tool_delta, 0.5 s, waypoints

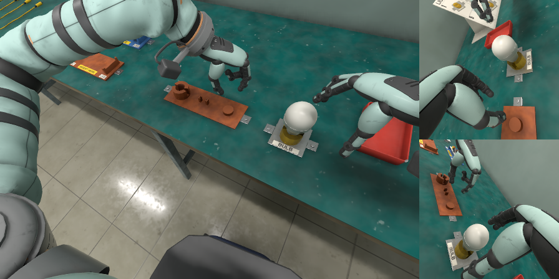R 159 254 161, -20 97 10, -15 -13 98, 80, tips 13 -7 104, 17 85 105, 3 85 105. L 13 293 281, 0 100 0, -99 0 -16, 17, tips 12 -19 104, 13 -60 105, 6 -36 62. Base. Camera 410, -9 87 49, 99 11 0

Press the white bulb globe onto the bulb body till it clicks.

R501485493501500500500t500500500i500500500m500500500 L499500501500500500499t500500500i500500500m500500500 B500500500
